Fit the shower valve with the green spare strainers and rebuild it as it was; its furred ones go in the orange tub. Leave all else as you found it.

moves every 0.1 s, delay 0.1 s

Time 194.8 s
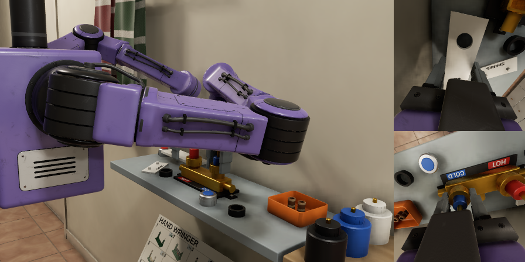C511 R515571476500600500450500587043e531527395 L492579532500600500421500438055e415493548

R500500500500556500500
R500500500500560500500e502483496
R500500500500561500500
R500500500500561500500e501484498
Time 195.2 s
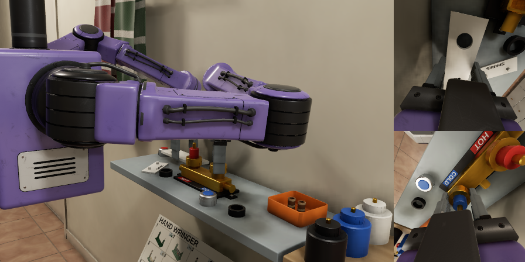C511 R515571476500600500519500598043e531521394 L492579532500600500421500439055e415494548

R500500500500562500500
R500500500500561500500e500484498
R500500500500561500500
R500500499500561500500e499485500
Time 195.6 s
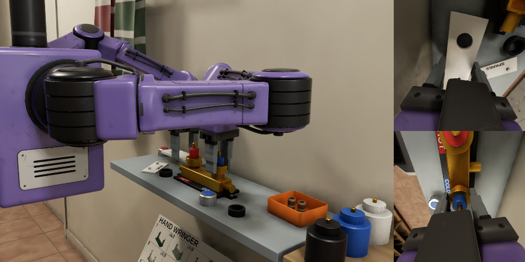C511 R515571476500600500582500558043e531514394 L492579532500600500421500438055e415493548

R500500499500561500500 L500499500
R500500499500561500500e498483501
R500500499500561500500
R500500499500562500500e497482502
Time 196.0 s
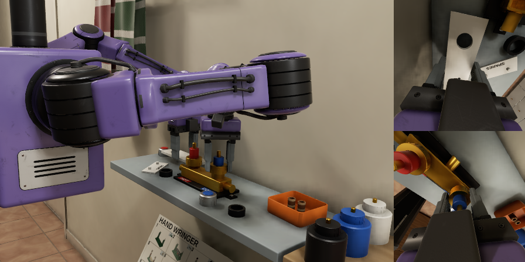C511 R515571476500600501599500486043e531508394 L492579532500600500421500438055e415493548

R500500499499562500500
R500500499499561500500e495480504
R500500499499561500500e495481503
R499500499500561500500
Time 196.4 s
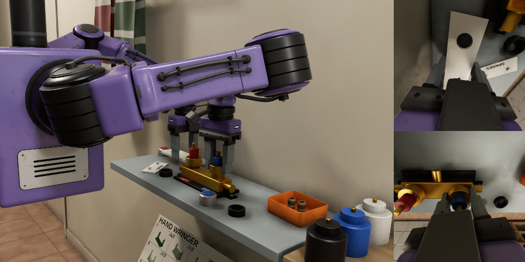C511 R515571476500600500562500421043e529501395 L492579532500600500421500438055e415493548

R499500499500561500500e493480505
R499500499500561500500
R499500500500561500500e492480506
R499500500499558500500
